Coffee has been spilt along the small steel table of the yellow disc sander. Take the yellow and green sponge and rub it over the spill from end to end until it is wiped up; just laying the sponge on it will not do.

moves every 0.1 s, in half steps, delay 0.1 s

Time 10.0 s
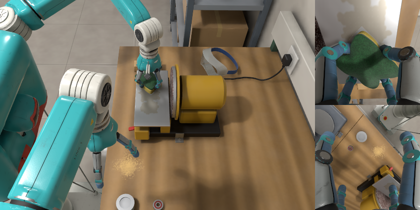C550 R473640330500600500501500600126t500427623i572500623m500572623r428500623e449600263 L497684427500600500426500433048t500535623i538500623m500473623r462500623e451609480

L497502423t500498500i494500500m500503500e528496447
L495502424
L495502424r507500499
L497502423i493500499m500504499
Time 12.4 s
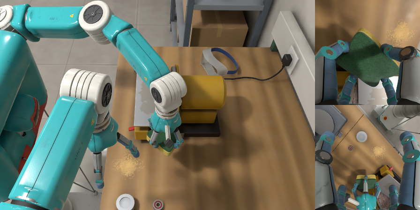C550 R473640330500600500501500600126t500427623i572500623m500572623r428500623e449600263 L511680364499600501433500426052t500537623i541500624m500471624r461500624e464616420

L511598490500490498500i488500498m500508498
L502596502500490498500m500507498
L499582506500492498500t500496499i490500498m500506498r509500498
L498568512500494500500i492500499m500505499r508500499
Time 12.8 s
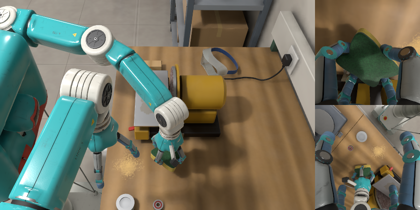C550 R474640330500600500501500600126t500427623i572500623m500572623r428500623e449600263 L513701362500600500438500421050t500536623i539500624m500472624r462500624e463630413

L499552516t500497499m500504499
L499538516
L498522512i493500499r507500499
L499510506500500498500t500497500m500504499
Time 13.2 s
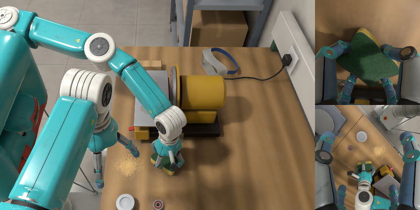C550 R474640330500600500501500600126t500427623i572500623m500572623r428500623e449600263 L513712365500600500440500420051t500537623i540500624m500472624r461500624e464638414

hold
Lt500496500i491500499m500505499r509500499
Lt500495499i490500499m500506498
Li491500499m500505498
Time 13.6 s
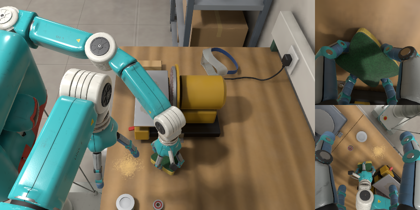C550 R473640330500600500501500600126t500427623i572500623m500572623r428500623e449600263 L513713365500600500440500420052t500537624i540500624m500472624r461500624e464638415

Lt500498500i493500500m500502500r506500500
Lt500511502i506500502m500486503r493500502
Lt500523502i522500501m500467502r477500501
Lt500529499i526500498m500462498r472500498
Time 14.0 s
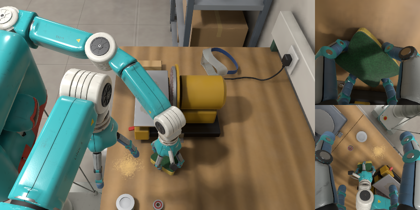C550 R473640330500600500501500600126t500427623i572500623m500572623r428500623e449600263 L513712365500600500440500420065t500543625i546500625m500465626r455500625e464638415

Lt500522497i524500496r475500496
Li512500497r488500497
Lt500504499i504500499
hold
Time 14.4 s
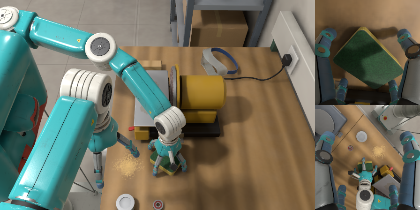C550 R473640330500600500501500600126t500427623i572500623m500572623r428500623e449600263 L513713366500600500440500420123t500569623i570500623m500432624r430500623e464638415

Lr501500500
hold
L498488500
L496468501
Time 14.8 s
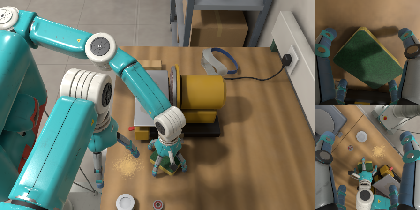C550 R473640330500600500501500600126t500427623i572500623m500572623r428500623e449600263 L513713366500600500440500420125t500570623i570500623m500431623r431500623e464638415

L496442501
L494416499
L490404500
L484402499
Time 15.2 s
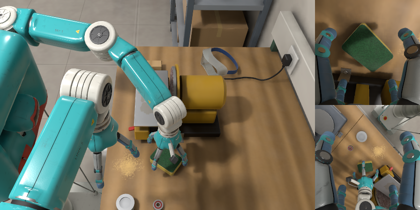C550 R473640330500600500501500600126t500427623i572500623m500572623r428500623e449600263 L512699366501600500440501420125t500570623i570500623m500431623r431500623e465631418

L478410500e496434515
L472420501
L472434501
L476452500
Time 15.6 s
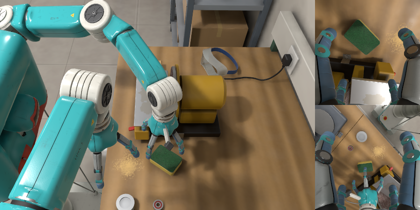C550 R473640330500600500501500600126t500427623i572500623m500572623r428500623e449600263 L507681366501600500440501420125t500570623i570500623m500431623r431500623e464616422

L484470501
L490484500
hold
hold
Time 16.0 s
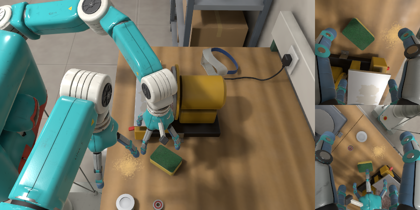C550 R473640330500600500501500600126t500427623i572500623m500572623r428500623e449600263 L504676366500600500440501420125t500570623i570500623m500431623r431500623e463611424

hold
hold
hold
hold
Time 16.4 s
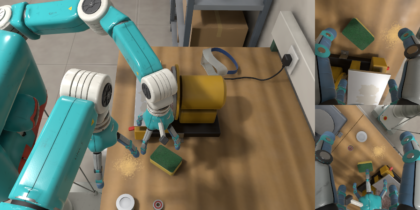C550 R473640330500600500501500600126t500427623i572500623m500572623r428500623e449600263 L504676366500600500440500420125t500570623i570500623m500431623r431500623e463611424

hold
hold
hold
hold
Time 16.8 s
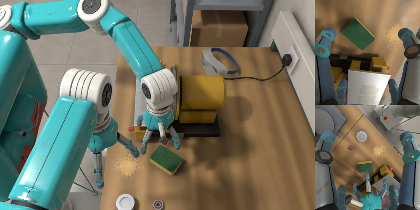C550 R473640330500600500501500600126t500427623i572500623m500572623r428500623e449600263 L504676366500600500440500420125t500570623i570500623m500431623r431500623e463611424

hold
hold
hold
hold
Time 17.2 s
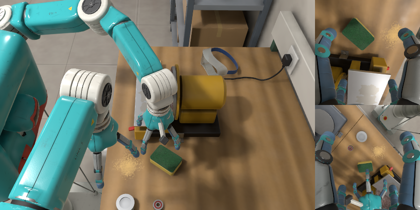C550 R473640330500600500501500600126t500427623i572500623m500572623r428500623e449600263 L504676366500600500440500420125t500570623i570500623m500431623r431500623e463611424

hold
